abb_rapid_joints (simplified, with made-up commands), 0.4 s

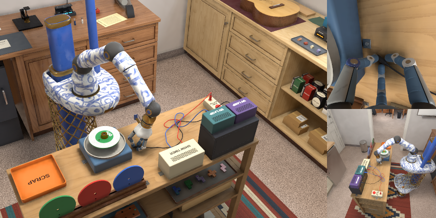R joints -4 48 1 85 -15 61 -36, 531 -14 18, -19 -23 -95, 62 73 -30, 19, tips 0 -17 146, 16 9 146, -16 9 146. Torso joints 542. Base. Camera 1575 -841 1385, -55 53 -64, 66 75 5
MoveAbsJ [-4.2,48.1,0.8,85.0,-15.0,60.8,-36.0], v10, fine, tool0;
g_MoveTo 19.4;
Set_thumb [0.0,-16.5,145.8];
Set_index [15.7,8.9,146.3];
Set_middle [-16.1,9.0,146.3];
Set_torso [542.5];
Set_base [0.0,0.0,0.0];

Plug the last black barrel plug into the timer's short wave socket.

MoveAbsJ [-4.0,47.9,0.8,85.7,-15.0,60.2,-36.1], v10, fine, tool0;
g_MoveTo 22.4;
Set_thumb [0.0,-20.9,148.1];
Set_index [16.2,9.2,146.6];
Set_middle [-15.4,9.5,146.9];
